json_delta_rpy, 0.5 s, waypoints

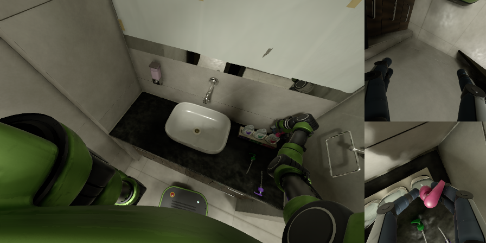R 644 -517 143, 7 -28 -96, -50 -84 21, 24, tips 0 -20 145, 12 19 146, -12 22 147. L 134 593 122, 7 19 -98, -98 -19 -10, 126, tips 0 75 145, 12 -74 147, -12 -74 146. Base. Camera 100 16 955, 51 13 -85, 24 -97 0

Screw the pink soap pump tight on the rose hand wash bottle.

{"right": {"position": {"x": 2.9, "y": -0.2, "z": -0.2}, "rotation": {"roll": -0.2, "pitch": -0.2, "yaw": -59.8}, "grip": 0.06, "thumb": {"thumb_x": 0.0, "thumb_y": 7.8, "thumb_z": -2.4}, "index": {"index_x": 0.0, "index_y": -4.1, "index_z": -0.9}, "middle": {"middle_x": 0.0, "middle_y": -8.0, "middle_z": -1.8}}, "left": {"position": {"x": 0.2, "y": 0.0, "z": -0.1}, "rotation": {"roll": -0.1, "pitch": 0.0, "yaw": 0.0}, "index": {"index_x": 0.0, "index_y": -0.3, "index_z": 0.4}, "middle": {"middle_x": 0.0, "middle_y": -0.8, "middle_z": 0.0}}, "base": {"forward": 0.0, "left": 0.1, "turn_left": 0.0}}
